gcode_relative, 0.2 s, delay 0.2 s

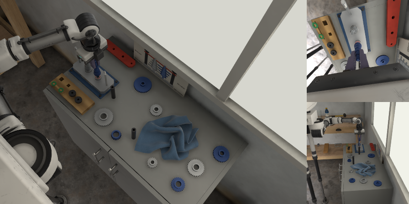R 639 247 139, 0 0 -100, 100 1 0, 12. Base. Camera 292 -294 1081, 37 25 -90, 67 -73 7

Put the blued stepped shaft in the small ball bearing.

G91 G1 X-0.9 Y0.2 Z-1.8 A0.0 B0.0 C0.0 S0.3
